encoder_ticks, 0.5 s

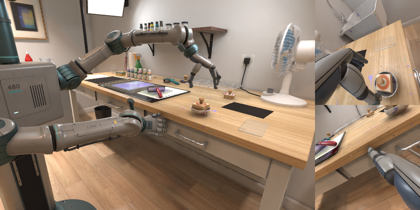R joints 77 2 89 70 116 41 -168, 443 299 51, -67 58 -46, 70 69 -15, 25, tips 56 104 74, 27 140 92, 5 148 99, -18 141 93, -40 120 81. L joints 140 40 32 64 -45 -66 42, 678 388 242, 0 1 -100, -96 -26 0, 84, tips 15 2 122, 21 -96 121, 4 -97 123, -13 -98 119, -28 -96 101. Torso joints 580. Camera 828 -315 383, -44 84 -31, 89 46 1
2924,2073,3060,2841,3370,2512,141,25,56,104,74,27,140,92,5,148,99,-18,141,93,-40,120,81,3645,2500,2411,2772,1531,1296,2527,84,15,2,122,21,-96,121,4,-97,123,-13,-98,119,-28,-96,101,580

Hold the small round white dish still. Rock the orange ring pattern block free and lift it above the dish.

2947,2200,3068,3005,3314,2502,191,28,57,104,74,26,141,92,5,152,94,-18,141,92,-40,120,81,3644,2500,2412,2769,1533,1295,2525,66,15,-6,122,21,-87,123,4,-88,123,-13,-87,120,-28,-89,104,579
